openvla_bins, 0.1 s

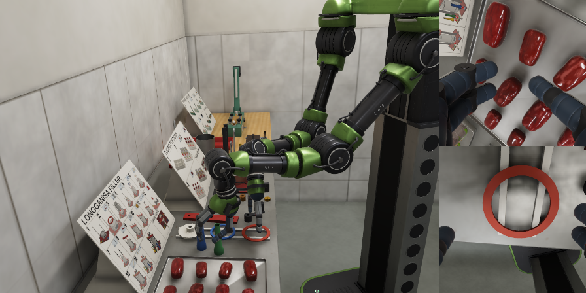R 128 251 1253, 4 93 36, -6 -35 93, 112, tips 0 -65 145, 12 64 147, -12 64 147. L -34 269 1070, -42 88 22, 88 33 34, 29, tips 0 24 146, 12 -22 147, -12 -22 147. Base. Camera 1567, -5 -93 -36

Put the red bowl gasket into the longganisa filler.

128 128 128 128 128 128 226 128 128 128 128 128 128 128 128 128 128 128 128 128 128 128 59 128 128 128 128 128 128 128 128 128 128 128 128
